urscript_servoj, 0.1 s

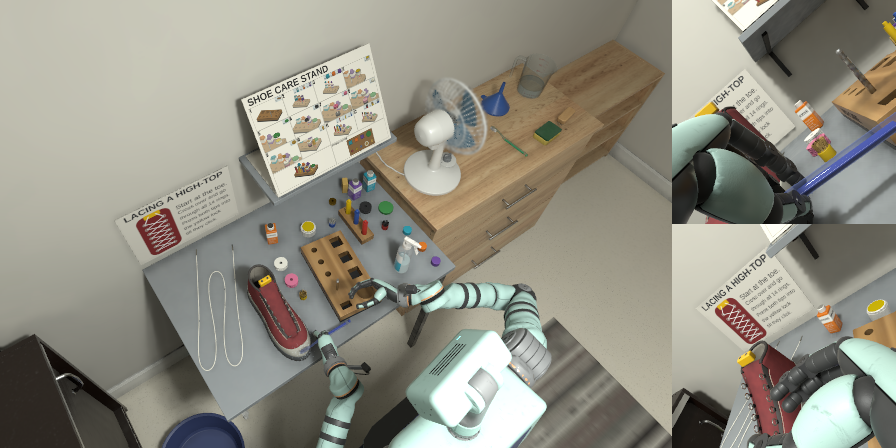R joints 27 52 -28 137 42 -51 140, 445 -73 245, 19 97 -16, 95 -22 -24, 30, tips 13 18 104, 17 60 105, 3 61 105. L joints 18 17 -45 113 -18 -64 78, 474 18 53, 56 -19 -81, -81 9 -58, 3, tips 13 -30 105, 18 -47 106, 1 -45 105. Torso joints 232. Base. Camera 42 364 1505, 42 -36 -83, -62 -78 3
servoj([0.4647, 0.9007, -0.4818, 2.3905, 0.7252, -0.8834, 2.4406]) # right
rq_move(161) # right
set_thumb([0.013, 0.018, 0.104]) # right
set_index([0.017, 0.060, 0.105]) # right
set_middle([0.003, 0.061, 0.105]) # right
servoj([0.3133, 0.2913, -0.7911, 1.9695, -0.3067, -1.1108, 1.3590]) # left
rq_move(246) # left
set_thumb([0.013, -0.030, 0.105]) # left
set_index([0.018, -0.047, 0.106]) # left
set_middle([0.001, -0.045, 0.105]) # left
set_torso([0.232])
set_base([0.000, 0.000, 0.0000])

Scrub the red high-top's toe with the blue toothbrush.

servoj([0.3204, 0.2891, -0.7894, 1.9488, -0.3128, -1.0969, 1.3637]) # left
rq_move(255) # left
set_thumb([0.018, -0.068, 0.082]) # left
set_index([0.015, -0.019, 0.090]) # left
set_middle([0.004, -0.034, 0.098]) # left
set_base([0.000, 0.000, 0.0001])
